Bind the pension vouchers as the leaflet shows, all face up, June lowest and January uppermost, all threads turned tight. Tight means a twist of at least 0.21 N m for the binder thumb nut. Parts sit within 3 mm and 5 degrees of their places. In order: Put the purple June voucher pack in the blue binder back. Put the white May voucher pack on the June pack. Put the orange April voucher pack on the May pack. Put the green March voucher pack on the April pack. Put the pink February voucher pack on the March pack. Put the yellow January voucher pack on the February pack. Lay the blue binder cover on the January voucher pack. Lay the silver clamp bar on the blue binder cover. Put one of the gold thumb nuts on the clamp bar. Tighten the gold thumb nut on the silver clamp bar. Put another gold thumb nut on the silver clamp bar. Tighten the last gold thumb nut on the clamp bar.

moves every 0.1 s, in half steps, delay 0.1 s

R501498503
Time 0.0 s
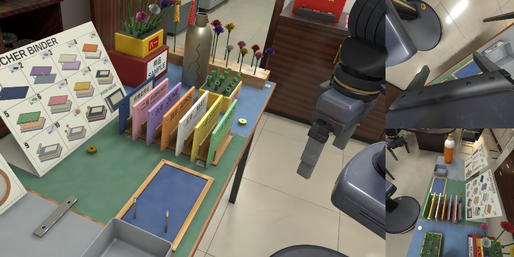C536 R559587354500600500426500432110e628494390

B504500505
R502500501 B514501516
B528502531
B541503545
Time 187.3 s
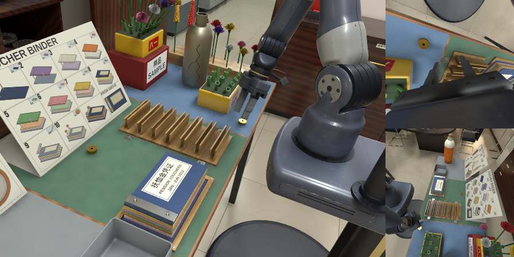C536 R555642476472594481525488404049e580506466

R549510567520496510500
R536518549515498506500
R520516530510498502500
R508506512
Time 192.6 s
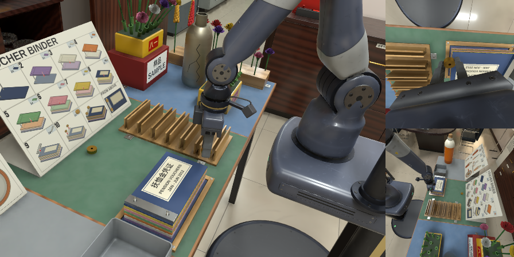C536 R518636409498600496490495401027e557502416

R469486416512520507500
R469486416513522510500
R468484418512522513500
R468484418510520519500
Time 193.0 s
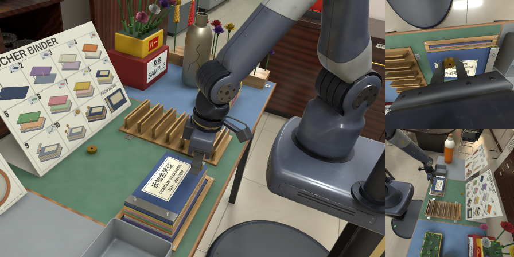C536 R510633390491599507475504403027e558503404

R469484416508518523500
R472484420506516524500
R473486427503514525500
R479492440500510522500
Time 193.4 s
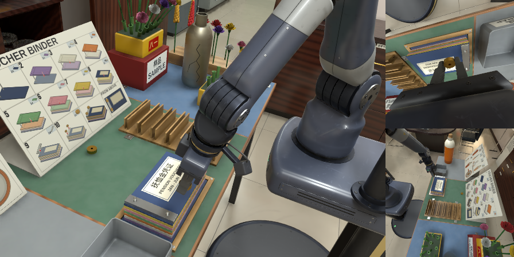C536 R504630372475596514463504407027e560505394

R486500455498506514500
R492502473498504510500
R498502488499502504500
hold
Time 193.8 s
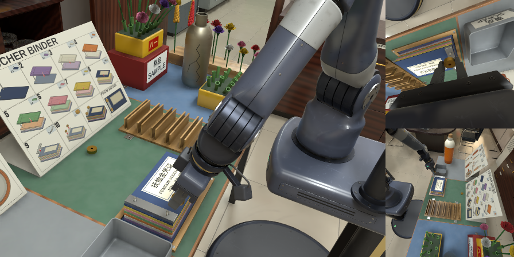C536 R502630365468594514459500409027e559507389

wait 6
R501498503
hold
R503498503
hold
R501498503
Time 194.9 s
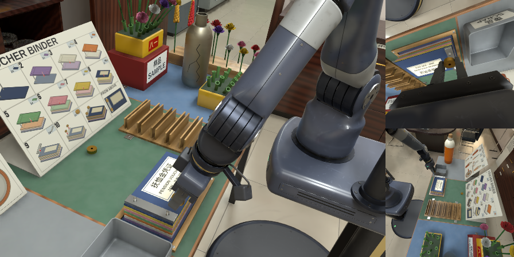C536 R502630365468594514459500409027e560507390

hold
R499500502
R491510505
R481522510
R481528510499500502500
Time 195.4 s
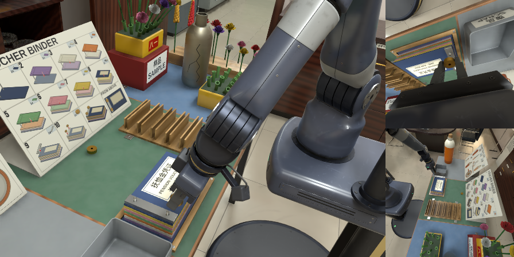C536 R500633366469594514459500409027e557509389

R486526507
R494522504
R497516503
R499508502
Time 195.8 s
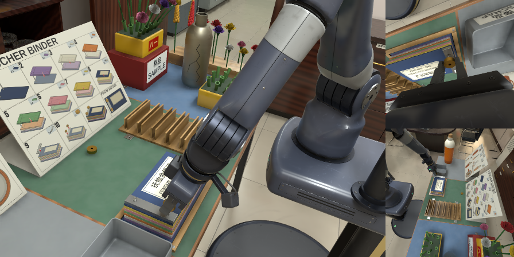C536 R497638367468594514459499409027e553512387

hold
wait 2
R502502501
R502508501502500501500
R502508501
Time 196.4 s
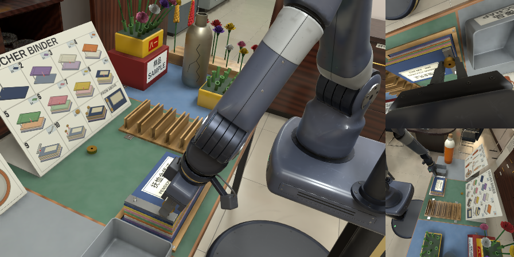C536 R497639367468594514459500409027e552512386

R501504503
hold
R503500503
R504500501
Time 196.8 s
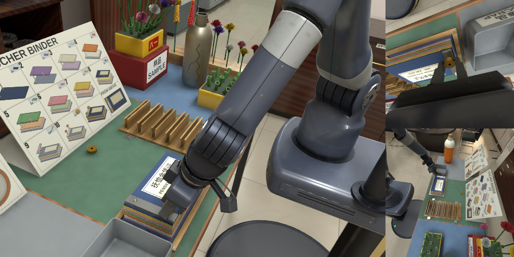C536 R497640367467593514459500409027e552513386

R504502500
R503502499
hold
R502504501
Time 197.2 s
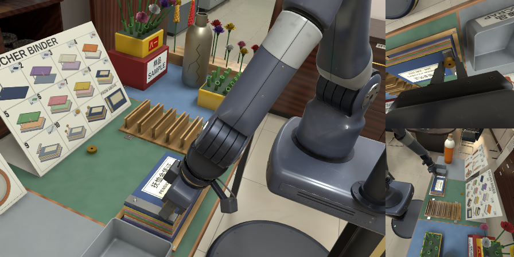C536 R497640367467593515459500409027e552513386

R502506501
R504506501
R504504501
R502504501
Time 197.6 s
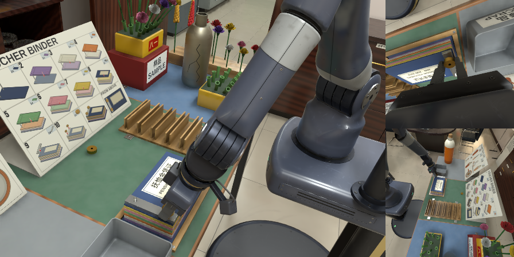C536 R497641367467593515459500409027e551514385

R502504501
hold
hold
R502498501
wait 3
R502500501500500500510
R502500501500500500508
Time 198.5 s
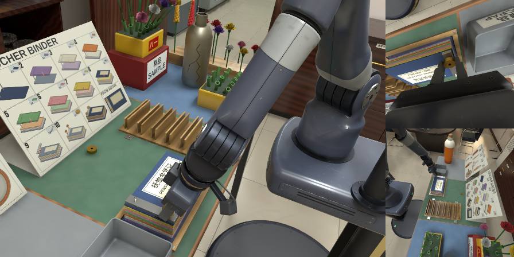C536 R497641367467593515459500409028e551514385

hold
R499498502
R499498502499500497500
R502502501495500491500
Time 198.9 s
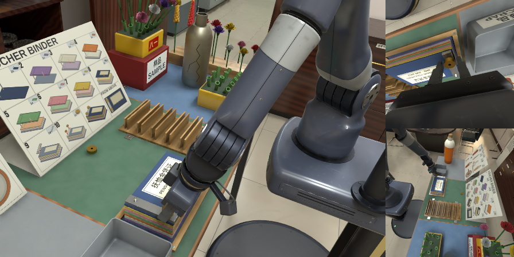C536 R497641367468594514459500409035e551514385

R504504501491500484500
R504502501489500478500
R502500501490500477500
R502498501491500475500
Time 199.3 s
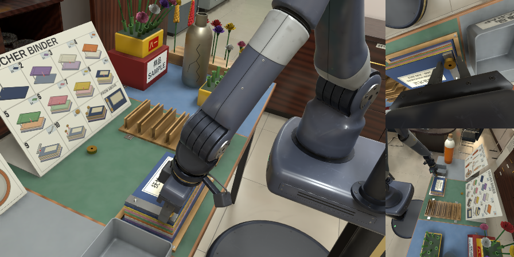C536 R498642367483598508459500409035e548514389

R503498499490500477500
R503498499489500480500
R503498499491500484500
hold
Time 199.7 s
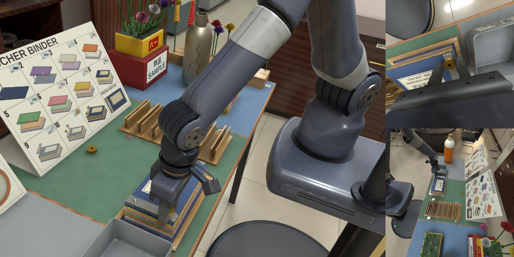C536 R498642367498600501459500409035e544516391

hold
hold
R501498503500458500500
R501498503500414500500
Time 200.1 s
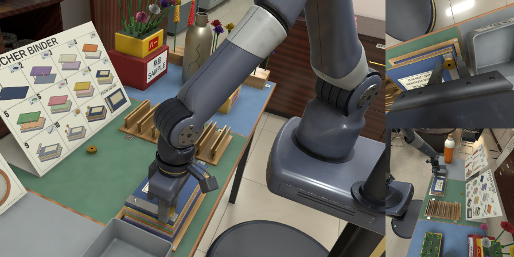C536 R498642367499600500471500404035e544516391

R501498503500398500500
R502500501500400500500
R502500501502398501500
R502498501502398501500
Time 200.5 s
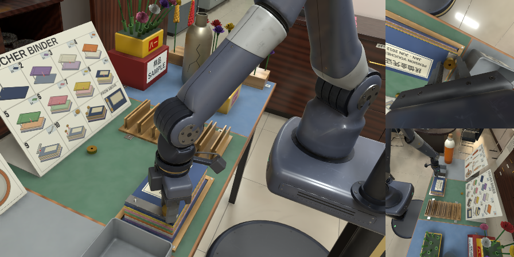C536 R498642367498600500546501411035e544516391

R501498503501398498500
R501498503501400498500
R500500500500398500500
R502498501500400500500
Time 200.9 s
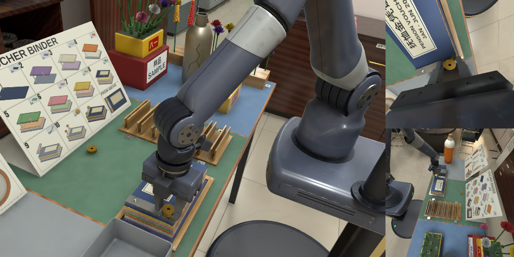C536 R498642367499600500595501470035e544516392

R502498501502400501500
R501498503502398501500
R501500503501398498500
R502500501501400498500
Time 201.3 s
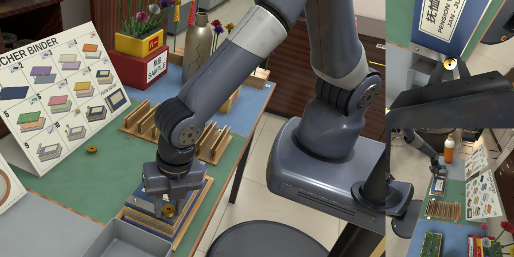C536 R498642367499600501589501545035e544516391

R502498501500398500500
R502498501500398500500
R501498503500400500500
R499500502500400500500
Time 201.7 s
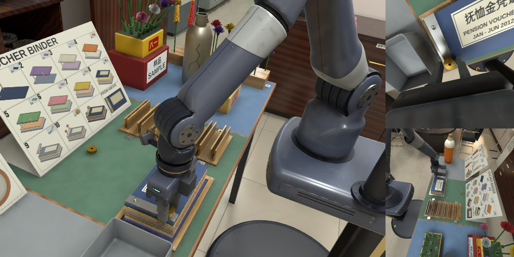C536 R498642367499600500532500595035e544516391

R502498501500400500500
R502498501500406500500
R502498501500442500500
R499500502500480500500
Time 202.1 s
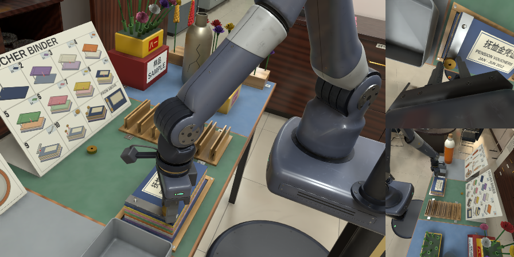C536 R498642367499600500469499595035e544516392

hold
R502498501
hold
hold
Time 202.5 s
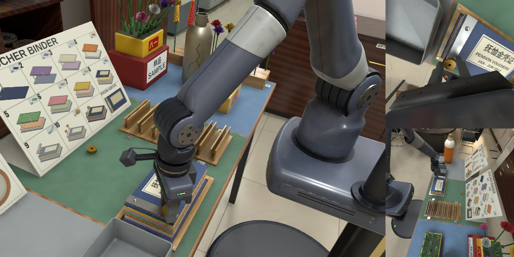C536 R498642367499600500468499595035e544516392

hold
hold
R502498501
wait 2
R502500501500546500465
R502500501500592500500
R502498501499608502500
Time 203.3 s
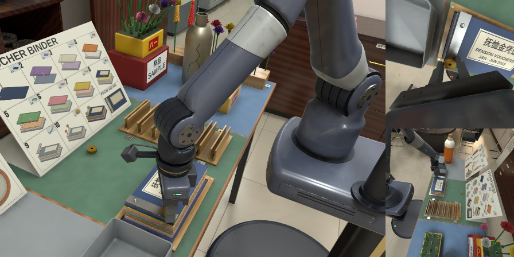C536 R498642367499600500502500600028e544516391

R502498501499610502500
R502498501499610502500
R502498501497610501500
R502498501497610501500
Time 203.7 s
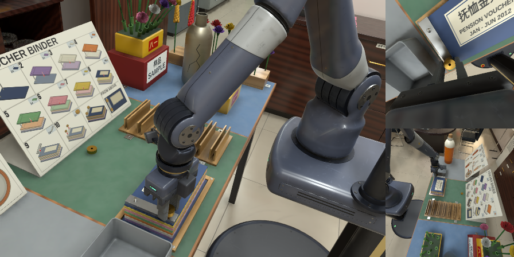C536 R498642367499600501575500566027e544516391

R502498501497610501500
R502498501499610502500
R502498501499608502500
R502498501499608502500
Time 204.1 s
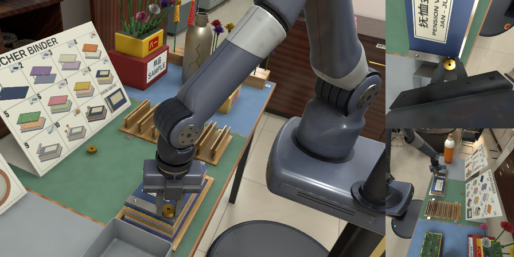C536 R498642367499600501599501489027e544516391

R502498501499610502500
R502498501499610502500
R502498501499610502500
R502498501499608502500
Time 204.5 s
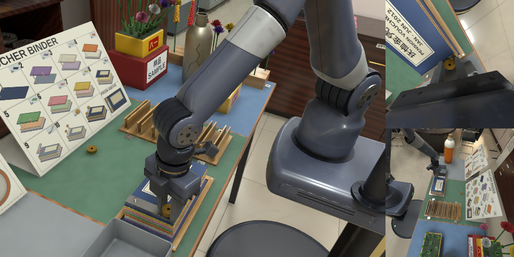C536 R498642367500600500558501418027e544516391

R502498501499610502500
R502498501499610502500
R502498501499608502500
R503498499499608502500
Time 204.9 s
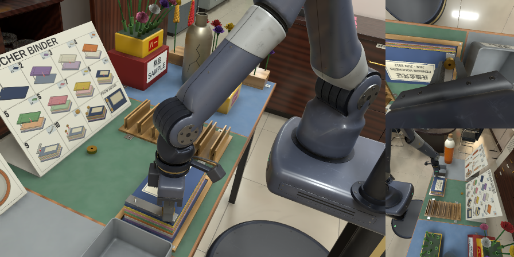C536 R498642367499600500479500402027e544516392

R503498499499610502500
R503498499499610502500
R503498499499610502500
R503498499499608502500
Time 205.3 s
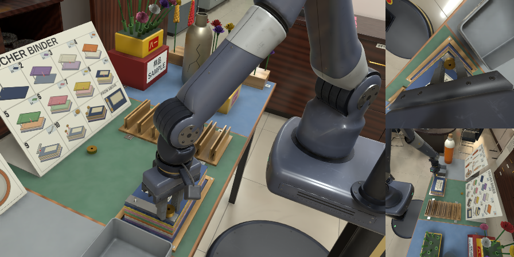C536 R498642367499600501413500451027e544516391

R503498499499608502500
R503498499499608502500
R503498499499608504500
R502498501499610504500
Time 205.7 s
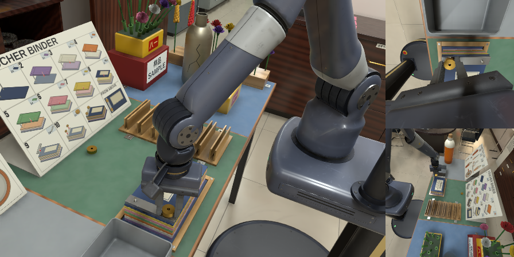C536 R498642367499600501405499531027e544516391

R502498501499596502510
R503498499499516502508
R502498501499434502500
R501498503500396500500
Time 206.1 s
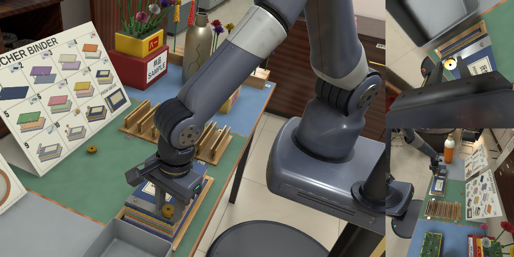C536 R498642367499600500411499545035e544516391

R499500502500390500500
R500500500500390500500
R502498501500392500500
R502498501503390499500
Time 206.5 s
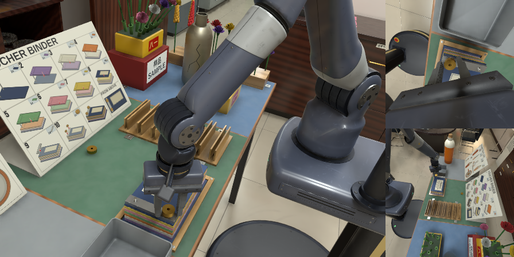C536 R498642367499600500407499464035e544516391

R501500503503390499500
R502500501500392500500
R502498501500392500500
R502498501501390498500
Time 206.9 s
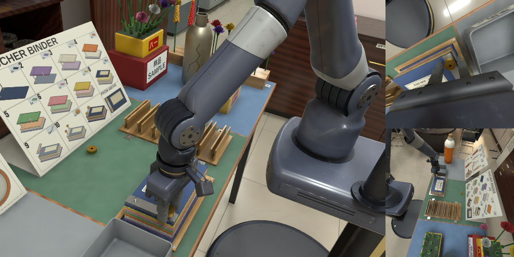C536 R498642367498600500464500407035e544516391

R499498502501390498500
R499500502500392500500
R502500501500390500500
R502498501500390500500
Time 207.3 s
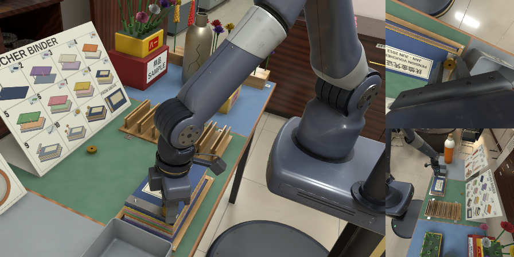C536 R498642367499600500545501411035e544516391

R502498501500392500500
R501498503503392499500
R501500503503390499500
R502500501500392500500
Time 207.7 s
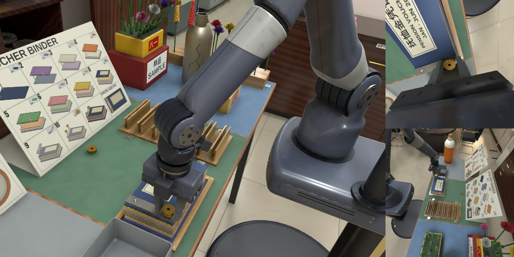C536 R498642367499600501596501474035e544516391

R502498501500392500500
R502498501500390500500
R502498501500390500500
R501498503500390500500
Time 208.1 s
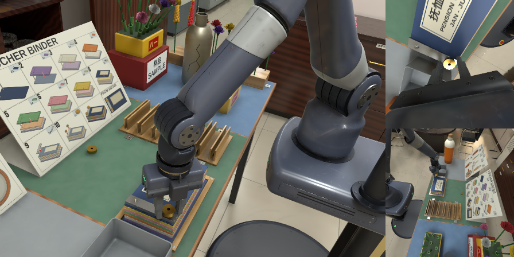C536 R498642367499600500584501554035e544516391

R499498502502392501500
R500500500502390501500
R502500501501390498500
R502498501501392498500
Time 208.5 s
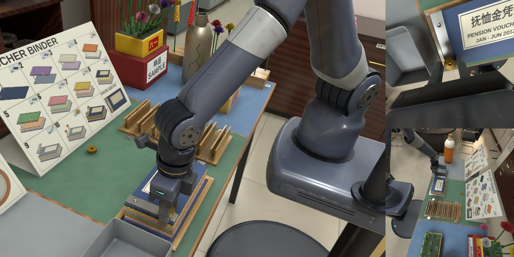C536 R498642367499600501516500599035e544516391

R501498503500400500500
R502500501500438500500
R502500501500480500500
hold
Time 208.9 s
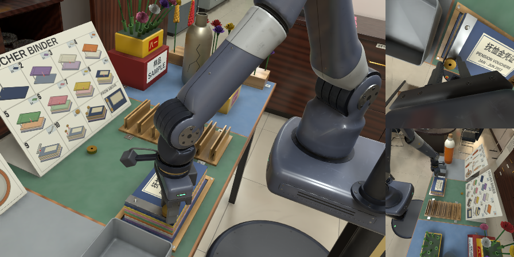C536 R498642367499600501468499595035e544516391

hold
R501498503499546502465
R501498503499592502500
R502498501500608500500
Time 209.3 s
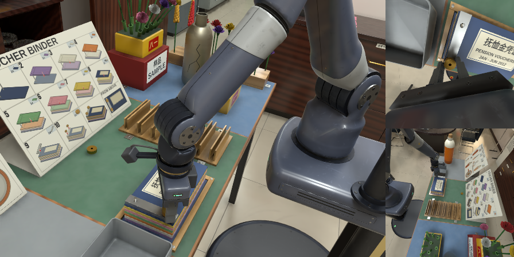C536 R498642367498600500502500600027e544516391

R502498501498610499500
R502498501497610501500
R502498501499610502500
R502498501499610502500
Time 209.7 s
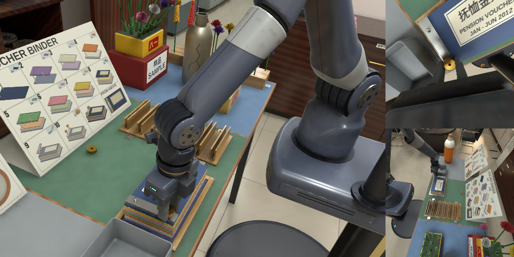C536 R498642367499600501576501565026e544516391

R502498501499608502500
R502498501499608502500
R502498501497608501500
R502498501499608502500
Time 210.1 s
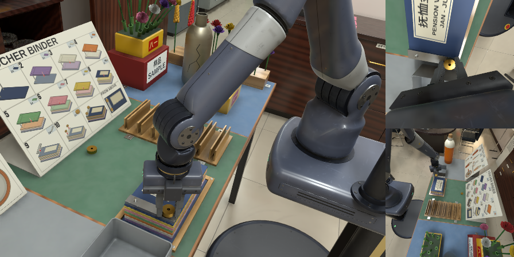C536 R498642367499600501599501488026e544516391

R502498501499610502500
R502498501499610502500
R502498501499610502500
R502498501499610502500
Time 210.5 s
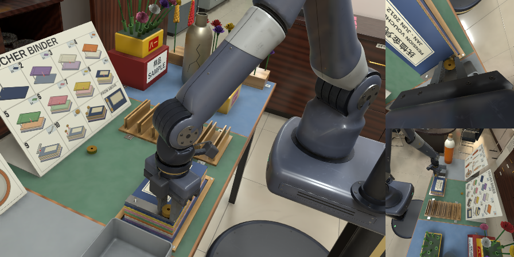C536 R498642367499600501558501418026e544516391

R502498501499610502500
R502498501499610502500
R503498499499610502500
R503498499499608502500
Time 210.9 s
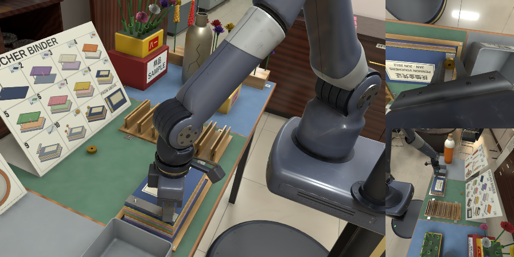C536 R498642367499600501478500403026e544516391

R503498499499608502500
R503498499499608502500
R503498499499610502500
R503498499499610502500
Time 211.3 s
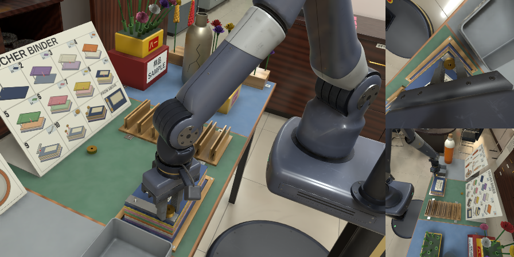C536 R498642367499600501413500450026e544516391

R503498499499610502500
R503498499499610504500
R503498499499608504500
R503498499499608504500
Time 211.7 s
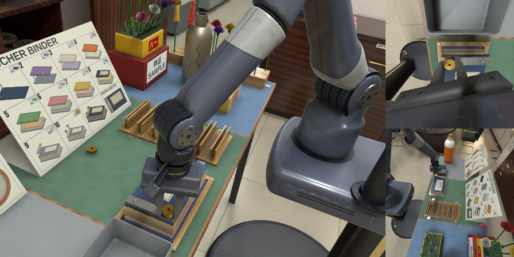C536 R498643367499600501405499532026e544516391

R503498499499592502510
R503498499499516502508
R503498499499434502500
R500498500500398500500
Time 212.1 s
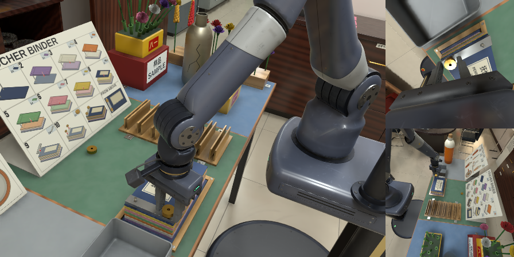C536 R498642367499600500410499544036e544516391

R499498502500390500500
R501500503500392500500
R501498503500392500500
R502498501501390498500
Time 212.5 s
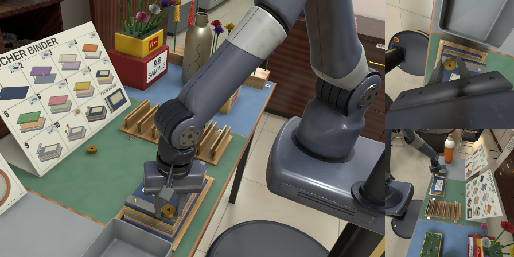C536 R498642367499600500407499463034e544516391

R502498501503392499500
R502500501500392500500
R502498501500390500500
R499498502500390500500
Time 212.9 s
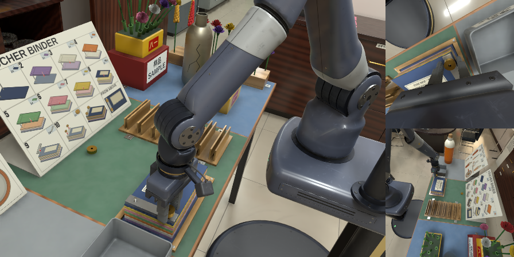C536 R498642367499600500465500406034e544516391

R499498502501392498500
R501500503501390498500
R502500501500392500500
R502498501500390500500
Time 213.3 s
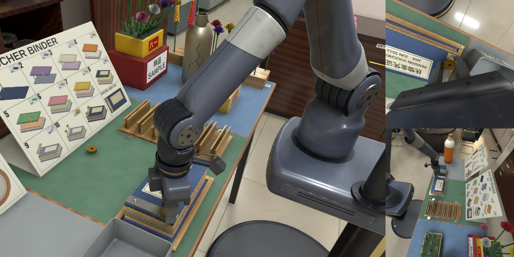C536 R498643367499600500546501411034e544516391

R502498501502392501500
R502498501502392501500
R502498501500390500500
R501498503501390498500
